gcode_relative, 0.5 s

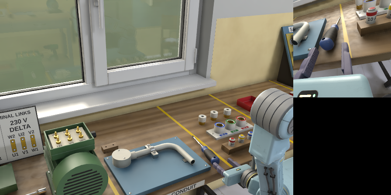R 258 273 22, 100 -6 -5, -6 -100 -1, 54. Base. Camera -308 925 651, 79 -44 -42, -48 -88 1

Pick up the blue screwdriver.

G91 G1 X26.9 Y-0.5 Z-3.0 A0.5 B-0.1 C0.0 S53.5
